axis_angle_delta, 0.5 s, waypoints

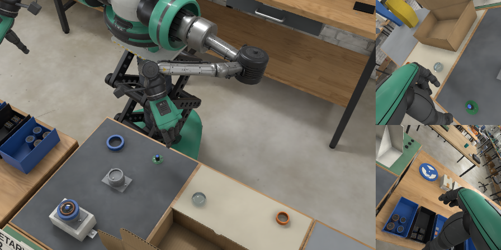R 560 15 1218, 0 0 -100, 100 0 0, 96, tips 15 -12 123, 21 106 124, 4 106 125, -13 107 122, -28 104 102. L 380 426 1012, 0 0 -100, -38 -93 0, 41, tips 15 -4 125, 15 -76 126, 6 -44 75, -10 -40 66, -22 -39 60. Base. Camera 913 952 2017, -48 -39 -78, -63 78 0

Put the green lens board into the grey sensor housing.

right position: 0.0 0.0 0.0
left position: 1.4 -2.4 -7.0; rotation: 0.02 -0.01 1.00 32.7; gripper: 2.2; thumb: 0.0 -1.6 0.0; index: 0.0 0.6 0.0; middle: 0.1 0.1 0.0; ring: 0.0 0.0 0.0; little: 0.1 0.0 0.0
base: 0.0 0.0 0.0
